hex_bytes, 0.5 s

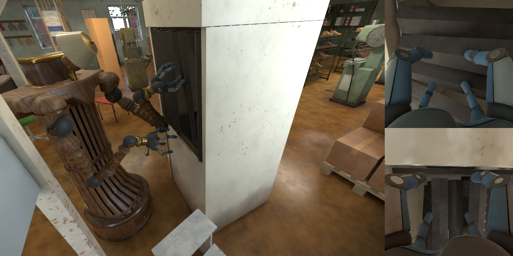R -199 731 1019, 79 37 50, -16 -66 74, 146, tips 0 -82 179, 82 0 179, 0 83 179, -83 0 179. L -102 266 1082, 86 -44 24, 49 64 -59, 110, tips 0 65 179, 65 0 179, 0 -65 179, -64 0 179. Camera 1679, -2 53 85, 100 4 0

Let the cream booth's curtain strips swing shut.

8008008008008008004178008008008008008008008008008008008008CA74462483D84E803706800800800800800800800800800800800800
